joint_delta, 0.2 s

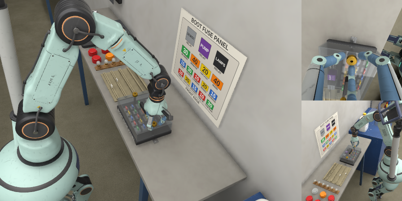R joints 9 15 116 2 42 -170, 408 -70 974, 1 0 -100, -94 35 -1, 36, tips 0 -26 146, 22 13 147, -23 13 147. Torso joints 278. Base. Camera 44 -647 1753, 37 63 -69, 89 -44 7

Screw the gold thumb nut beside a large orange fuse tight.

R500500500500500510490t500504500i496497500m505497500 B500500500
